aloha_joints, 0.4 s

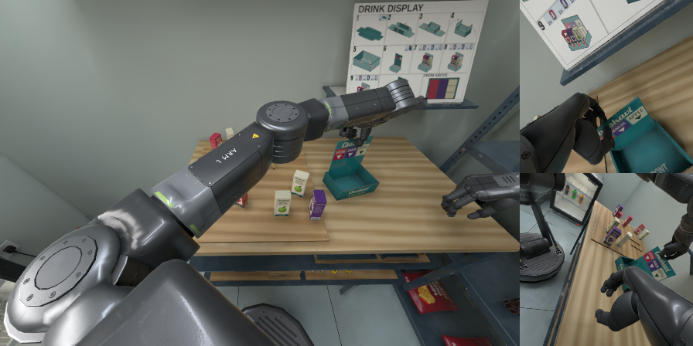R joints 85 24 -62 30 102 -103 -95, 587 -249 133, 0 -1 -100, -26 97 -1, 31, tips 15 24 124, 24 70 126, 7 70 126, -10 40 66, -22 39 60. L joints 97 -3 -94 34 62 -85 84, 687 71 174, 1 -5 -100, -71 -70 3, 0, tips 19 -37 106, 18 -60 107, 6 -45 63, -10 -42 56, -22 -41 51. Torso joints 310. Base. Head 35 43. Camera 77 45 544, 58 41 -70, 57 -82 -2
[1.695, -0.051, -1.638, 0.598, 1.077, -1.479, 1.461, 0.00, 0.019, -0.037, 0.106, 0.018, -0.060, 0.107, 0.006, -0.045, 0.063, -0.010, -0.042, 0.056, -0.022, -0.041, 0.051, 1.482, 0.422, -1.080, 0.528, 1.773, -1.792, -1.667, 0.32, 0.015, 0.024, 0.124, 0.024, 0.070, 0.126, 0.007, 0.070, 0.126, -0.010, 0.040, 0.066, -0.022, 0.039, 0.060, 0.310, 0.000, 0.000, 0.000, 0.602, 0.754]

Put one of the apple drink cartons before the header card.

[1.756, -0.079, -1.601, 0.532, 1.087, -1.522, 1.391, 0.11, 0.018, -0.029, 0.106, 0.018, -0.064, 0.108, 0.006, -0.044, 0.073, -0.010, -0.040, 0.062, -0.021, -0.039, 0.058, 1.482, 0.422, -1.080, 0.527, 1.773, -1.792, -1.667, 0.32, 0.015, 0.024, 0.124, 0.023, 0.070, 0.126, 0.007, 0.070, 0.126, -0.010, 0.040, 0.066, -0.021, 0.039, 0.059, 0.310, 0.000, 0.000, 0.000, 0.602, 0.754]
